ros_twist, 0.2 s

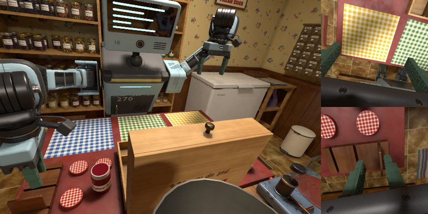R 659 -324 133, 0 1 -100, 100 9 0, 32. L 408 287 321, 0 0 -100, 0 -100 0, 110. Base. Camera 978 -168 468, -83 34 -45, 32 94 11

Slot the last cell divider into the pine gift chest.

right_twist: {linear: {x: 0.034, y: -0.119, z: -0.122}, angular: {x: 0.01, y: 0.02, z: -0.38}}
right_gripper: {position: 0.032}
left_twist: {linear: {x: 0.000, y: 0.000, z: 0.000}, angular: {x: 0.00, y: 0.00, z: 0.00}}
left_gripper: {position: 0.110}
cmd_vel: {linear: {x: 0.000, y: 0.000}, angular: {z: 0.00}}
